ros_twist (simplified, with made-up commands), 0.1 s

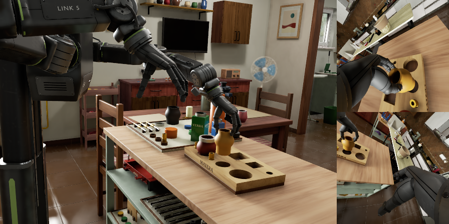R 361 -422 318, 0 0 -100, 98 -18 0, 81, tips 13 -10 103, 18 89 104, 3 90 105, -11 90 102, -24 88 86. L 601 -158 159, -1 0 -100, -82 58 1, 37, tips 13 -14 104, 20 -64 105, 5 -64 105, -8 -35 47, -18 -35 43. Base. Camera 307 -1086 426, 11 97 -21, 99 -10 4

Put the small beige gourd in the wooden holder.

right_twist: {linear: {x: 0.000, y: 0.000, z: 0.000}, angular: {x: 0.00, y: 0.00, z: 0.00}}
right_gripper: {position: 0.081}
right_thumb: {thumb_x: 0.000, thumb_y: 0.000, thumb_z: 0.000}
right_index: {index_x: 0.000, index_y: 0.000, index_z: 0.000}
right_middle: {middle_x: 0.000, middle_y: 0.000, middle_z: 0.000}
right_ring: {ring_x: 0.000, ring_y: 0.000, ring_z: 0.000}
right_little: {little_x: 0.000, little_y: 0.000, little_z: 0.000}
left_twist: {linear: {x: -0.003, y: 0.002, z: -0.022}, angular: {x: 0.00, y: 0.00, z: 0.00}}
left_gripper: {position: 0.022}
left_thumb: {thumb_x: 0.000, thumb_y: 0.000, thumb_z: 0.000}
left_index: {index_x: 0.000, index_y: 0.000, index_z: 0.000}
left_middle: {middle_x: 0.000, middle_y: 0.000, middle_z: 0.000}
left_ring: {ring_x: 0.000, ring_y: 0.000, ring_z: 0.000}
left_little: {little_x: 0.000, little_y: 0.000, little_z: 0.000}
cmd_vel: {linear: {x: 0.000, y: 0.000}, angular: {z: 0.00}}
